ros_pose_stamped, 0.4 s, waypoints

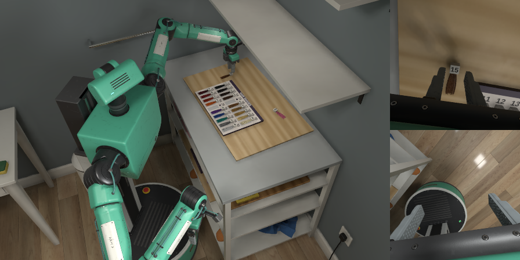R 425 -254 104, 1 -1 -100, -1 -100 1, 110. L 327 803 55, 1 0 -100, 65 -76 0, 32. Base. Camera 689 -875 1389, -24 64 -73, 96 28 -7
right_pose: {position: {x: 0.4247, y: -0.2535, z: 0.1039}, orientation: {x: 1.000, y: -0.005, z: 0.004, w: 0.005}}
right_gripper: {position: 0.1100}
left_pose: {position: {x: 0.3267, y: 0.8026, z: 0.0546}, orientation: {x: 0.938, y: 0.348, z: 0.004, w: 0.000}}
left_gripper: {position: 0.0323}
base: {forward: 0.0000, left: 0.0000, turn_left: 0.000}

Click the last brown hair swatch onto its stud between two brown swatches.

right_pose: {position: {x: 0.4249, y: -0.2532, z: 0.1038}, orientation: {x: 1.000, y: -0.005, z: 0.004, w: 0.005}}
left_pose: {position: {x: 0.3268, y: 0.8025, z: 0.0256}, orientation: {x: 0.936, y: 0.352, z: 0.007, w: -0.002}}
base: {forward: 0.0000, left: 0.0001, turn_left: 0.000}
